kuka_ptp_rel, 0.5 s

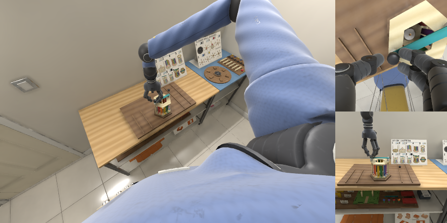R joints 101 30 -120 110 -64 0 -88, 698 -129 213, 0 0 -100, -25 -97 0, 25, tips 0 -25 177, 15 23 178, -15 24 178. Torso joints 863. Base. Head -20 55. Camera 126 -31 887, 53 -19 -82, -34 -94 0

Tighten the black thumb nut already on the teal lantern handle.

PTP_REL {A1 4.04, A2 -1.89, A3 -5.68, A4 0.90, A5 4.86, A6 2.01, A7 -51.78}
GRIP(25.0)
SET_torso({t1 -4.8})
